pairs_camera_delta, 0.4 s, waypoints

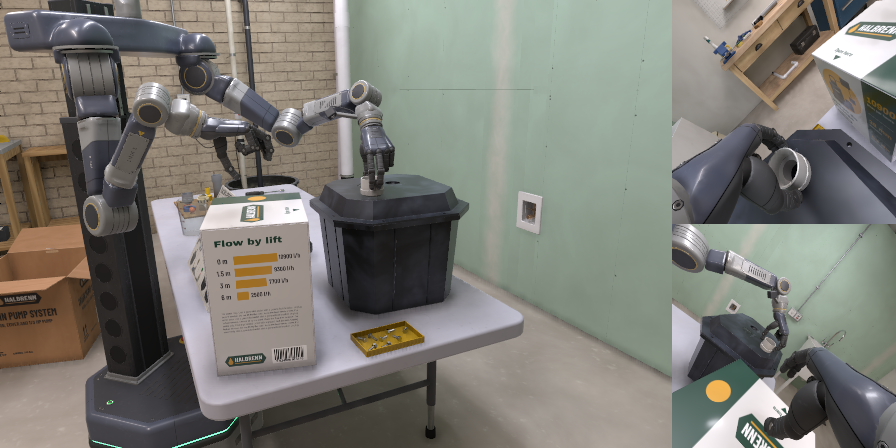R -188 -132 1092, 42 81 42, 81 -54 24, 67, tips 15 6 125, 24 88 125, 7 87 125, -10 40 66, -21 39 59. L 91 -110 1265, 3 96 28, -18 -27 94, 58, tips 15 -10 125, 24 -84 126, 6 -83 125, -10 -41 61, -22 -40 55. Base. Camera 1107, -4 -96 -28

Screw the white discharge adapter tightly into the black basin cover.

R: position x=+0 y=+0 z=+0 grip=+1 thumb thumb_x=+1 thumb_y=-1 thumb_z=-1 index index_x=+0 index_y=+0 index_z=+1 middle middle_x=-1 middle_y=+0 middle_z=+0 ring ring_x=+0 ring_y=+0 ring_z=+0 little little_x=+0 little_y=+0 little_z=+0 | L: position x=+0 y=+0 z=-1 rotation rx=-1.9 ry=-46.2 rz=-13.9 grip=+1 thumb thumb_x=+0 thumb_y=+1 thumb_z=+0 index index_x=+0 index_y=-1 index_z=+0 middle middle_x=+0 middle_y=-1 middle_z=+0 ring ring_x=+0 ring_y=+0 ring_z=+3 little little_x=+0 little_y=+0 little_z=+3 | base forward=+0 left=+0 turn_left=+0.0
